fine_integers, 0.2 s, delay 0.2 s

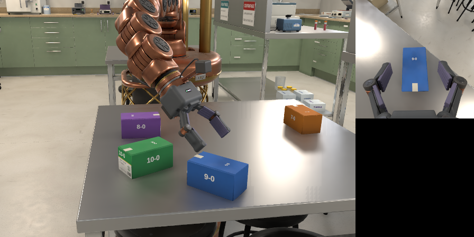R 888 -10 105, 52 53 -67, 72 -70 0, 86. Camera 1563 -190 376, -94 15 -31, 15 99 1
88798,-1043,10454,-24119,-10159,-10688,8597

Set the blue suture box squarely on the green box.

89764,119,5704,-24185,-10063,-10716,8598
